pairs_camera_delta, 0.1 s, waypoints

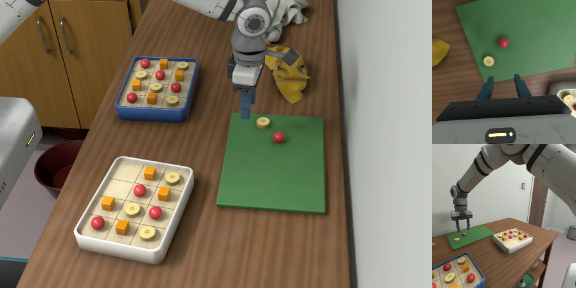R 71 -85 1206, 2 75 66, -26 65 -72, 45. Base. Camera 840, -3 -74 -67

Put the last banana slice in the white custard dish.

position x=+27 y=-6 z=+24 rotation rx=+0.2 ry=+0.2 rz=-0.3 | base forward=+1 left=+0 turn_left=+0.0
